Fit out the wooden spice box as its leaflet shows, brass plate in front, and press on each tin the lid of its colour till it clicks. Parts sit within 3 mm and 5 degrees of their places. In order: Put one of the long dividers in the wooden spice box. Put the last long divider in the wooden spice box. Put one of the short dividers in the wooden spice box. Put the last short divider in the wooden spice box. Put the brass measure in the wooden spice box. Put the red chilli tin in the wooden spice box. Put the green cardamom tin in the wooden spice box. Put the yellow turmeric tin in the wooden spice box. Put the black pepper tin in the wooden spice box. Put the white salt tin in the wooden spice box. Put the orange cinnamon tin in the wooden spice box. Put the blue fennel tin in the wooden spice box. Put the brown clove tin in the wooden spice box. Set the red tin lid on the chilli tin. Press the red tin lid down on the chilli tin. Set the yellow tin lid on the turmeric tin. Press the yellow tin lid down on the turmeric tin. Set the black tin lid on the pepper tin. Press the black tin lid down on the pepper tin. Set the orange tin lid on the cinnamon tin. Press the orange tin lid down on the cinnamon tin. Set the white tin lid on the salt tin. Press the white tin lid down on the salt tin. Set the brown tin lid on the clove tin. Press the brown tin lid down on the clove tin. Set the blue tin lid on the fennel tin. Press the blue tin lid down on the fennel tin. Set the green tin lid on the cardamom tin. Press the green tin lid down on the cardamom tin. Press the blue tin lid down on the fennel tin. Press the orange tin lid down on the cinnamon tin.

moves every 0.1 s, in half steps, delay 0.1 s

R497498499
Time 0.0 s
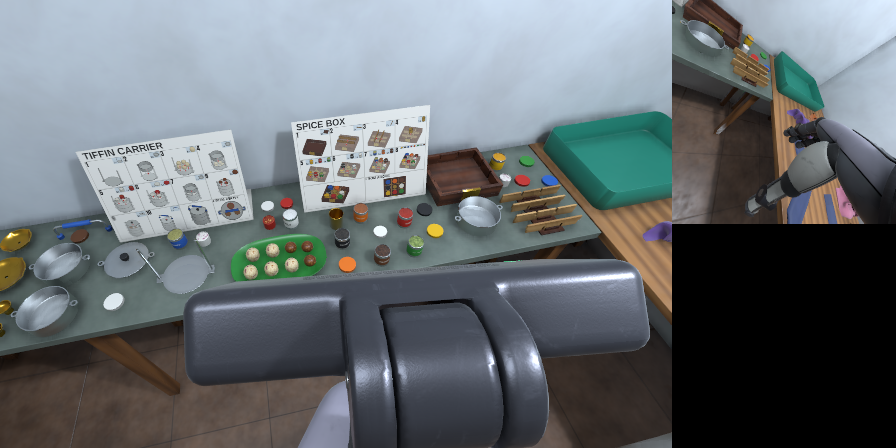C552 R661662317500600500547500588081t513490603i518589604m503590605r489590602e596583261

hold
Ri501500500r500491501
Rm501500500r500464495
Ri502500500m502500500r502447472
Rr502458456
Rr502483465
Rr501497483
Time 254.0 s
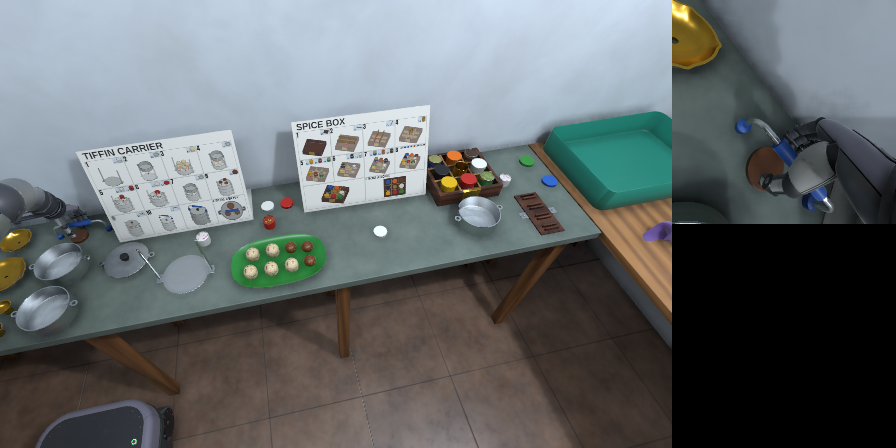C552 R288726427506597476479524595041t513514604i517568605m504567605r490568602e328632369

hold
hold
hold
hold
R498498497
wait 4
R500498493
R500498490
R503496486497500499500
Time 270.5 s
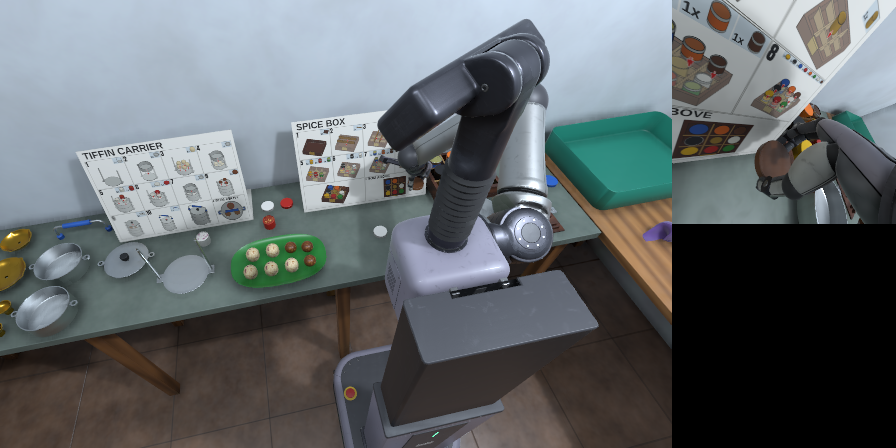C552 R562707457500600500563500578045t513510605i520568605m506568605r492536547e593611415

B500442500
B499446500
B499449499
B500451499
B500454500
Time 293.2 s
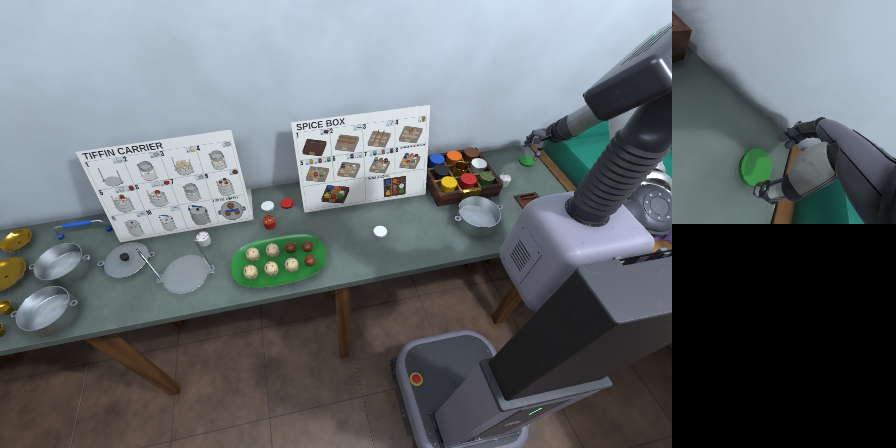C552 R670718504500600500497500600058t513504605i520575605m505575605r492533556e661622429

R500542500e515540504
R501542497t500504500i500496500m500496500e512540504
R499530498t500505500i500495500m500495500e508532504
R499518498t500505500i500495500m500495500e509518499
Rt500504500i500495500m500495500e503508501
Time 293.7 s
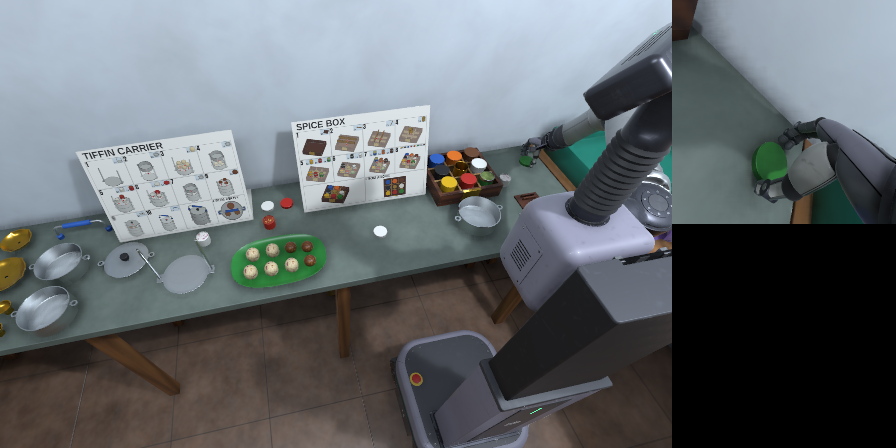C552 R671727504500600500497500600054t513506605i520573605m505573605r492533556e663630430

R499500498t500504500i500495500m500495500
Rt500501500i500499500m500499500
Rt500505500i500499500m500499500r500500499
Rt501510499i500497499m500497499r500500497
Rt501511499i500496500m500496499
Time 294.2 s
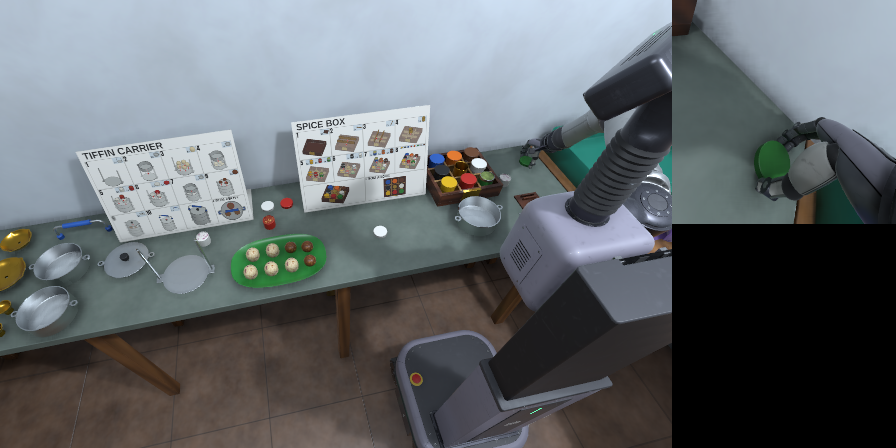C552 R671728504500600500497500600047t513508605i520568605m505568605r492533555e663631430

Rt500511499i499494500m500495499r500500497
Rm500494499
Rr500500498
Rr500500498
R499490498
R499474498r500501498
R491452494500504500500
R477428484500510500500
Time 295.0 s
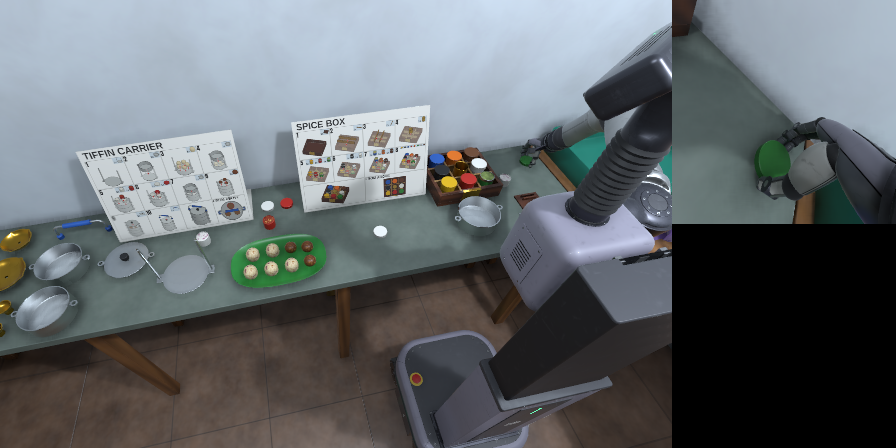C552 R671727504500600500497500600045t513510604i520568606m505568605r492534550e663630430

R458416471500520500500t501511499r500501498
R435412455500530500500e514402464
R415422439499538498500
R398438429499542498500
R389458423499544498500
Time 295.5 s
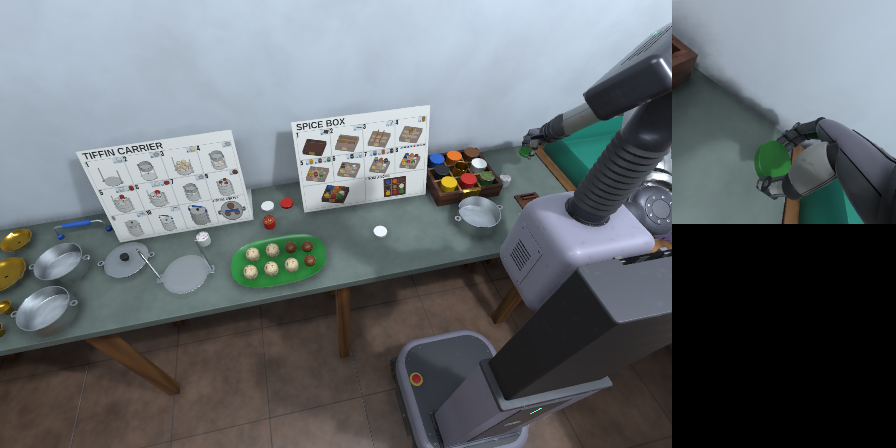C552 R662712498500600500512500599045t513510604i520568606m505568605r492535547e665613425

R385476421500544500500
R385488421500544500500
R385496421500542500500
R390498425500540500500
R399500431500536500500
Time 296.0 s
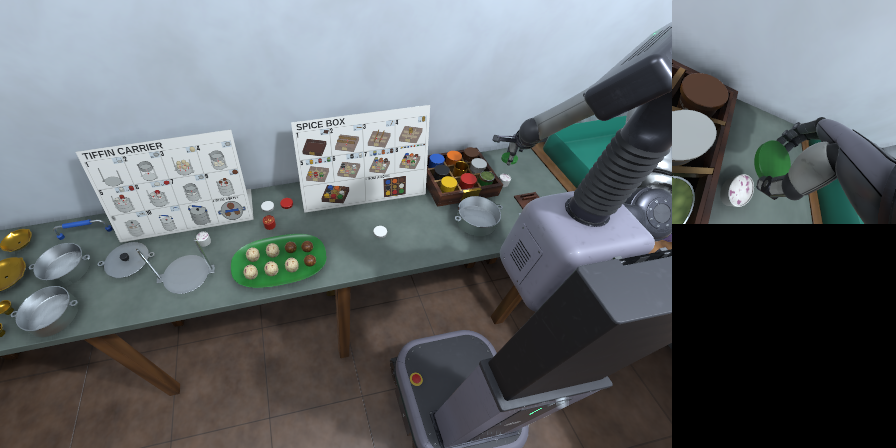C552 R639707483500600500542500591045t513510604i520568606m505568605r492535547e658605423

R416500441500532500500
R431500453499526498500
R452498465499518498500
R471498479
hold
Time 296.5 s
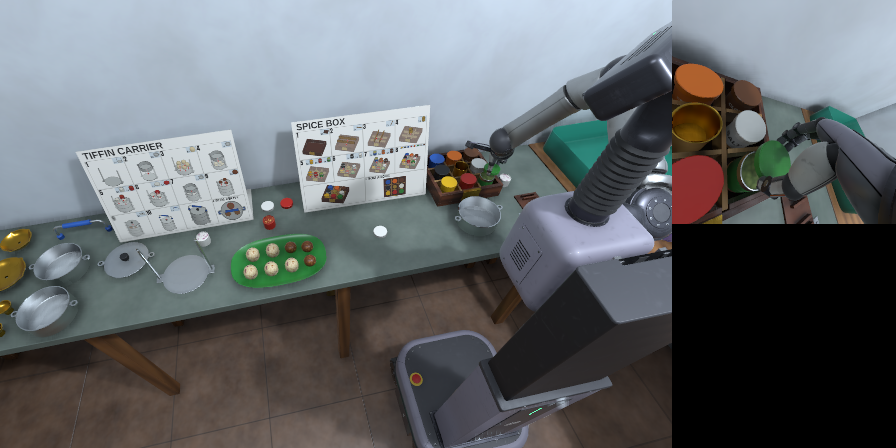C552 R622707471500600500561500579045t513510604i520568606m505568605r492535547e644604424

hold
hold
hold
R500516500501500502500
R499532498
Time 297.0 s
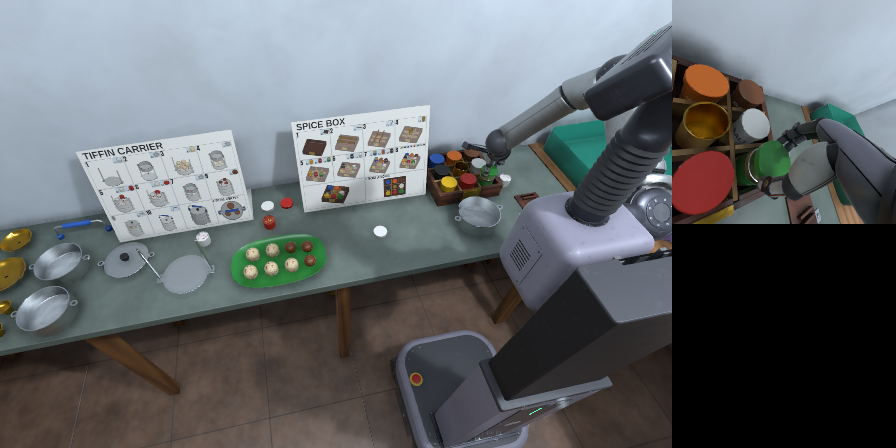C552 R621707470501600500562500578045t513510604i520568606m505568605r492535547e643604424

R499540498
R499532498
R499518498
hold
hold
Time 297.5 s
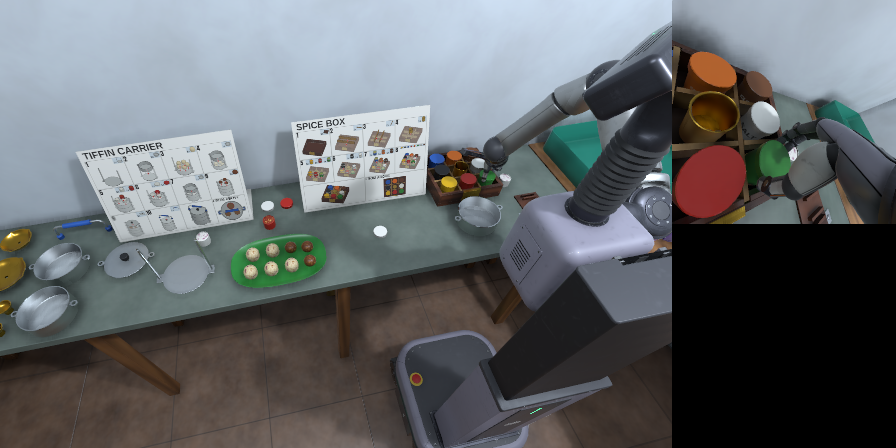C552 R621713470500600500562500578045t513510604i520568606m505568605r492535547e641607426

hold
Rt500505500i500497500m500497500
R499498498t500501500i500500501m500499500
Rt500499500i500502500m500502500
R499494498t500497500i500503500m500503500
R499486498t500496500i500504500m500504500
R499478498t500501500i500497499m500495500r500498509
R499478498t500501500i500491499m500489500
Rt500501500i500490500
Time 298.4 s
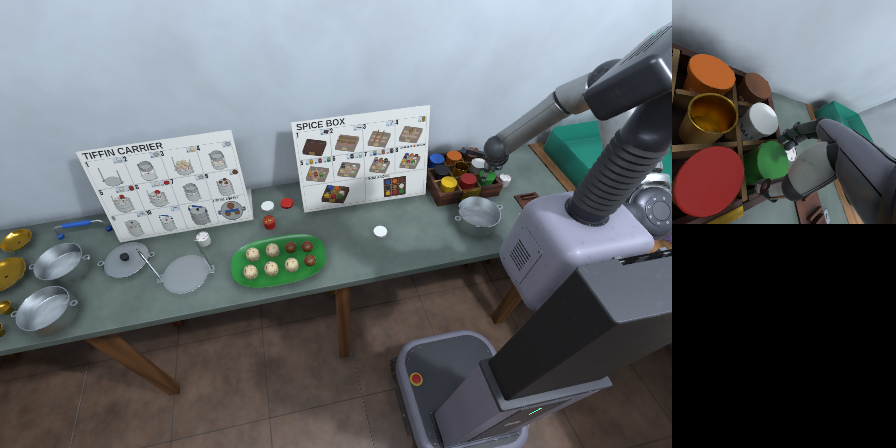C552 R621711470500600500562500578051t513507605i520571606m505570605r492534549e642606426

Rt500499500i500495500m500495500
R499498498t500501500i499500500m500499500
Rt500507500i500498500m500498500r500501499
Rt500503500i500497500m500499500r500501500
Rt500506500
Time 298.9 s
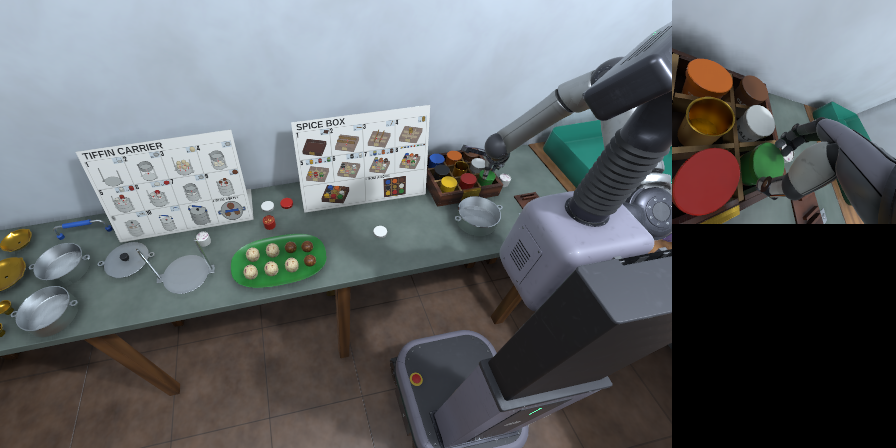C552 R621710470500600500562500578039t513509605i520562605m505560605r492534556e642605425

Rt500505500
Rt500505500
Rt500501500
Rt500505499i500497499m500498499r500500499
Rt500503500i501500500m501500500r500499500
R499504498t500504500i500499500m500499500
R499508498t500501500i500502500m500501500e503510505
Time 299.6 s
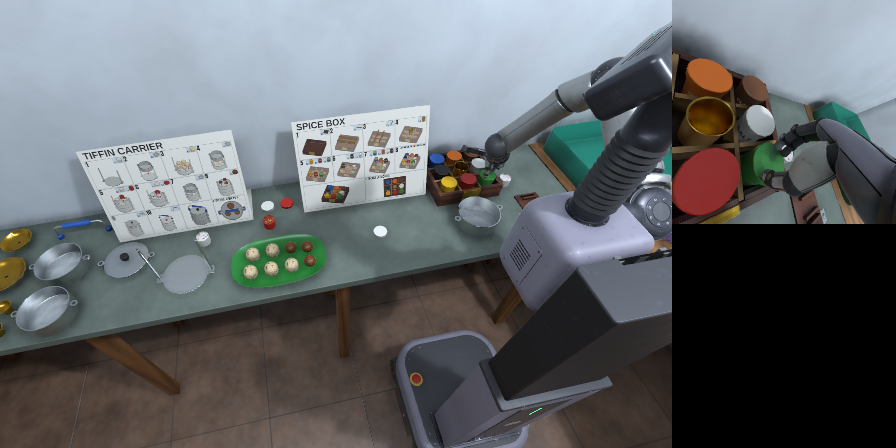C552 R621710470500600500562500578027t513519604i520558605m505559605r492534556e642605425

R499512498m500501500
R499514498i500501500
R499520498t500499500
R499522498
R499524498i500501501m500501501
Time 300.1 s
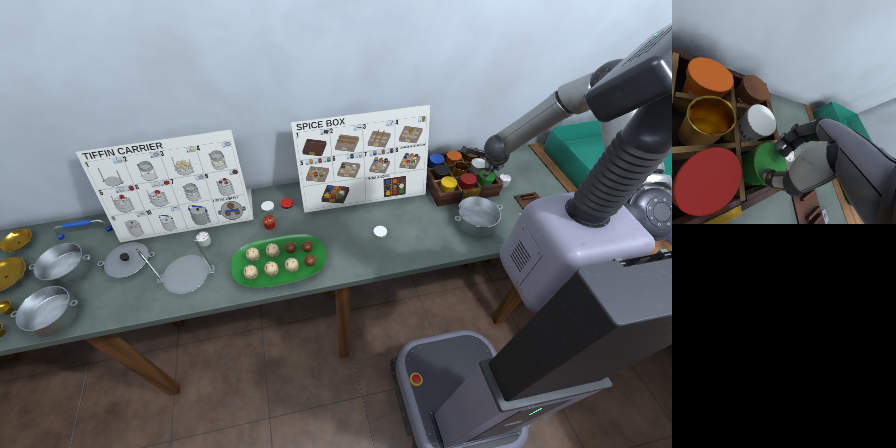C552 R621711470500600501563499578027t513520604i520559605m505559605r492533556e642607426

hold
Rt500499501
Rm500501501
Rt500498501i500502500
Rt500498501
R500516500
R500504500500500500500i500502501
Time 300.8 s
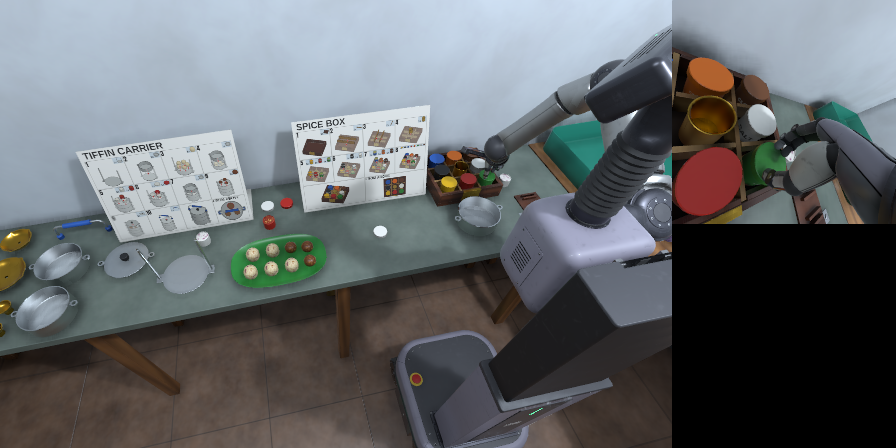C552 R621711470500600501563499578027t513520604i520559605m505559605r492533556e642607426

R500492500t500497501
R499480498t500497501
R494466502502494499500t500488501i500510500m500511501
R485454506499482498500t500485500i500514500m500515500
R475460510497470499500t500489499i500511499m500512499
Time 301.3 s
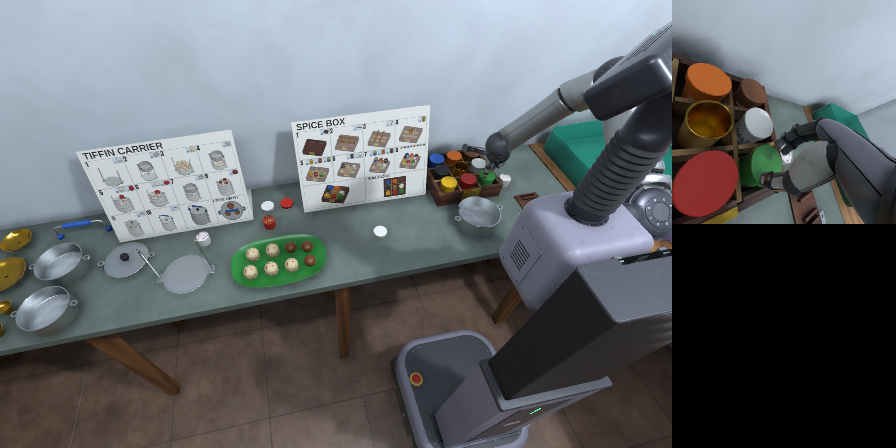C552 R620708470500600501561499579041t513513605i520566606m505566606r492533556e643605425

R469476514497460499500
R465492516499456498500e507500500
R463500520500454500500
R463502520500452500500
R463502520500452500500
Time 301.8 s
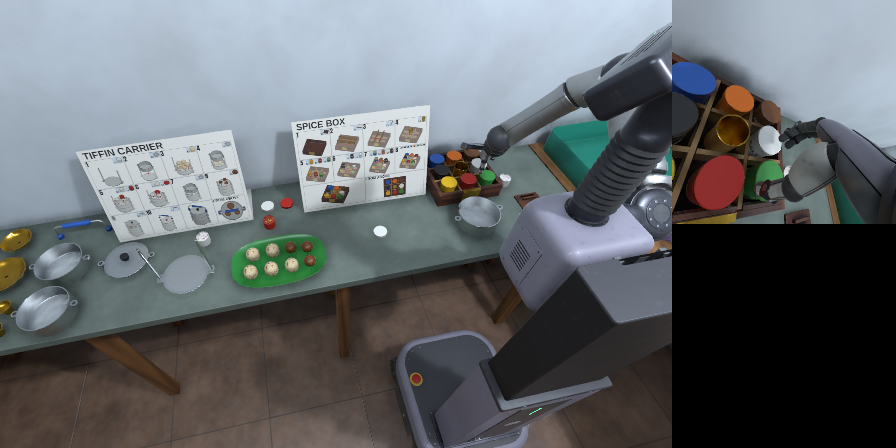C552 R614704474500600500537500593057t512505604i520574605m505575605r492533556e644602423

R465502519500452500500
R464502518500452500500
R464502518500452500500
R463502520501452502500
R463502520501454502500
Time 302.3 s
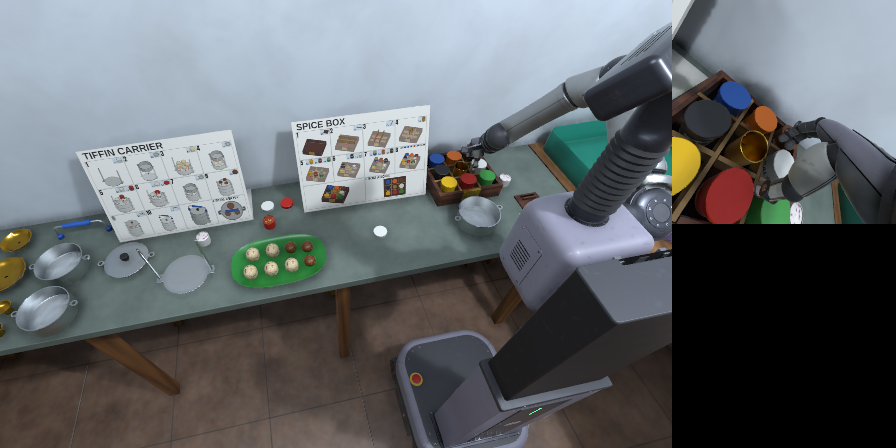C552 R607705478501600500503500600057t512505604i520574605m505575605r492533556e645604424

R463500520501454502500
R464502518500452500500
R464502518500452500500
R462502519500452500500
R463502520500454500500
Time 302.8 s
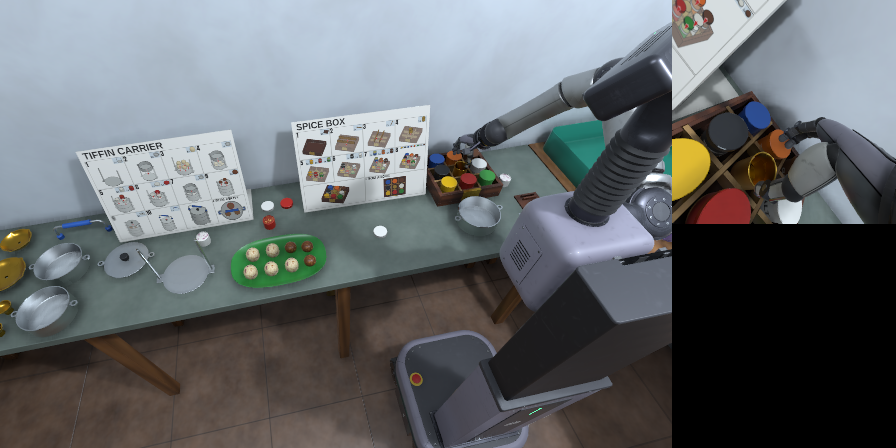C552 R600705482500600500472500596057t512505604i520574605m505575605r492533556e644606425

R463502520500452500500
R465502519500452500500
R463500520501452502500
R462500519501454502500
R462500519500454500500
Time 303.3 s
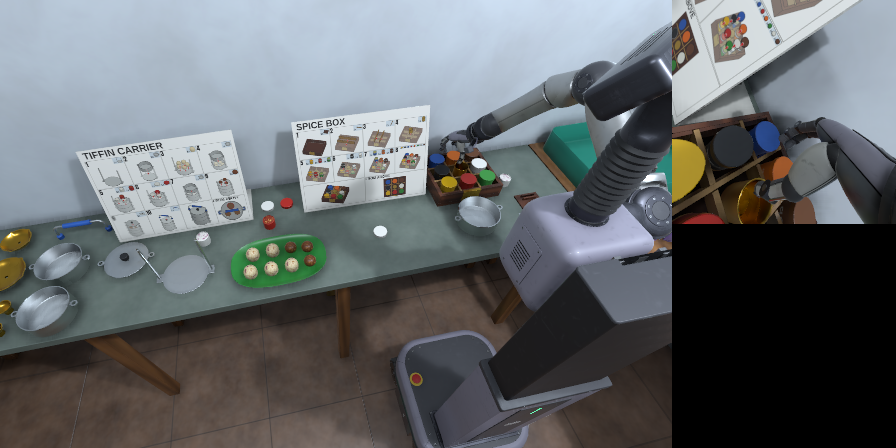C552 R592706487500600500439500579057t512505604i520574605m505575605r492533556e634607426

R464502518500454500500e460532508
R465500519500452500500e471538510
R465502519500452500500e480544514
R471502515500460500500
R481500508
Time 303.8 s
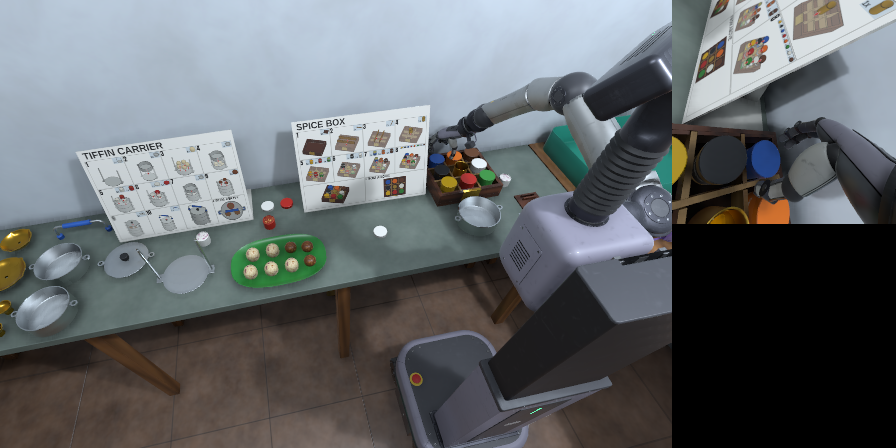C552 R585706491500600500416500554057t512505604i520574605m505575605r492533556e626614427

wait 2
R499498498
hold
R499500498
R499510498
R500522500
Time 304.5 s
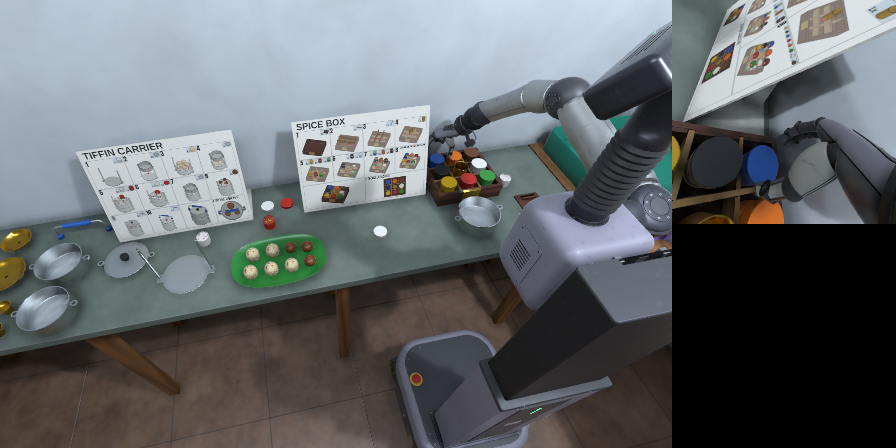C552 R583707492500600500412500548057t512505604i520574605m505575605r492533556e625617428

R500532500
R500534500t500506500i500495500m500496500
R499526498i500494500m500495500
R499516498t500506500i500494500m500495500
Rt500499500i500495500m500495500
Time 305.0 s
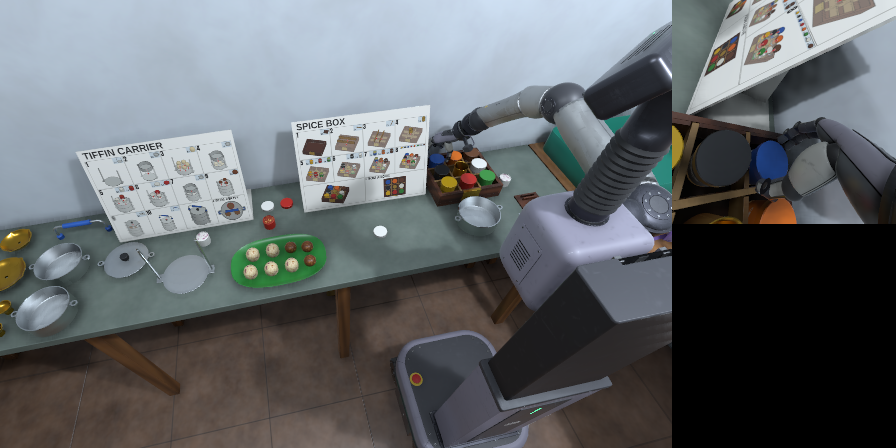C552 R583712492500600500412500548052t513507604i520571605m505573605r492533556e625622430

Rt500499500i500500501m500495500
Ri500501500m500495500
Rt500504500i500498500m500499500
Rt501510499i500495499m500498499r500501498
Rt501515499i500493500m500495499r500500497
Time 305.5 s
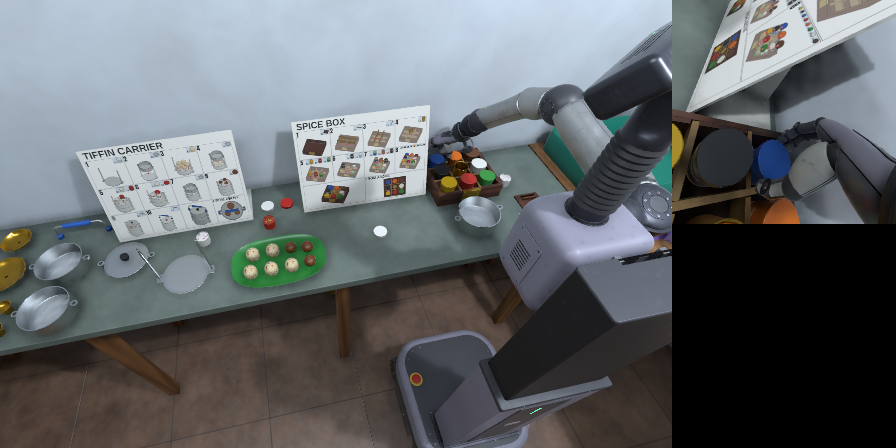C552 R583713492500600500412500548047t512508604i520568605m505567605r492533556e625622430

Rt501516499i499493500m500494499
Rt501516498i499492499m500492498r500500498
Ri499491499m500492499r500500498
Rt501515498r500500498
Rr500500498
R499496498
R497496499r500500498
R492496503
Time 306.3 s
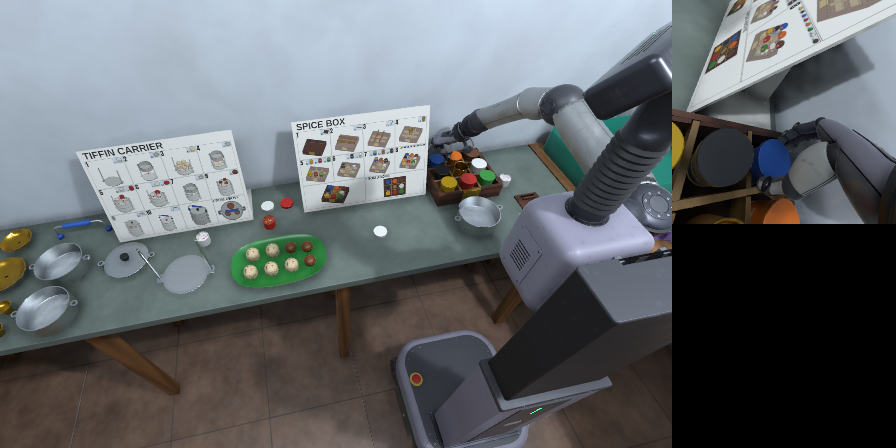C552 R583713492500600500412500548044t513510604i520567605m505567605r492534550e625622430

R489498502
R491500501m500493498r500501498
hold
hold
hold
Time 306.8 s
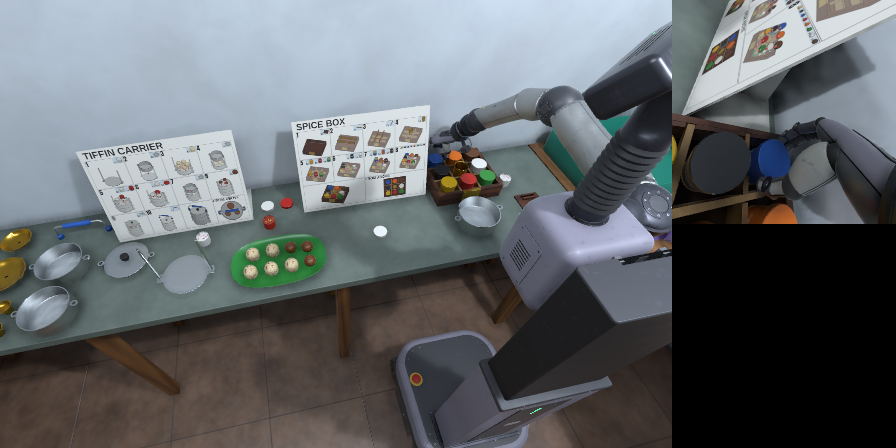C552 R582713493500600500412500548044t513510604i520567605m505566605r492535547e623623430

Rt500508500i500496500m500496500
Rt499500500i500499500m500500501
Rt500499500i500502500m500501500
Rt500498500i500503500m500503500
Rt500497500i500504500m500504500
Rt500495500i500505500m500506500r500499502
Rt500497500r500499505
R499496498t500499500r500500506
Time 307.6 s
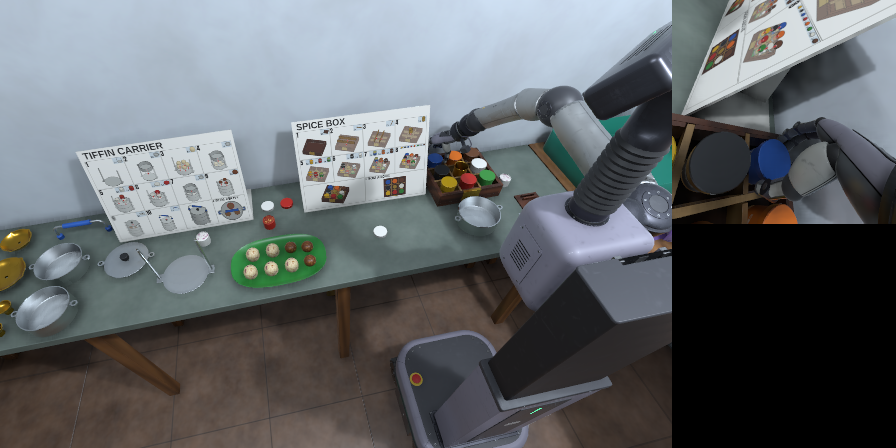C552 R582713493500600500412500548054t512505605i520572606m505571606r492534548e623623430

R499488498r500500505
R499472498r500500503
R512460499500504500500r500500502
R533456502500510500500
R558464507500516500500
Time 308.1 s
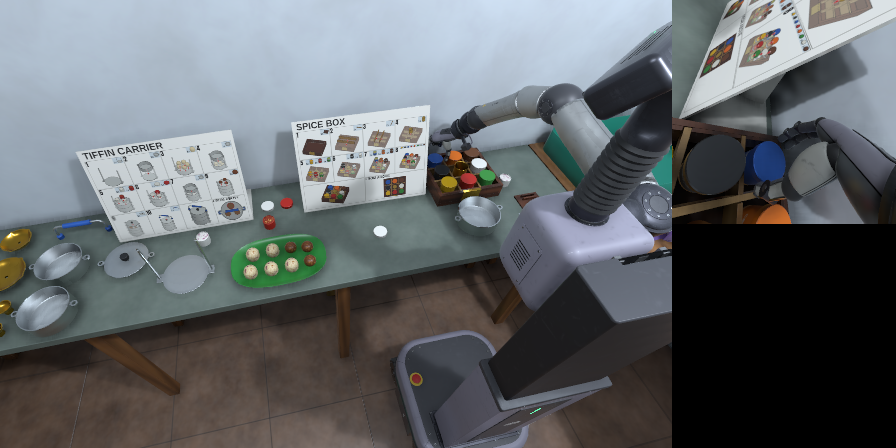C552 R582710493500600500413500549057t512504605i520574606m505574606r492534555e623621429

R574480510500520500500e546470500
R577494510500520500500
R569502509500520500500
R549502505502514499500
R528500502
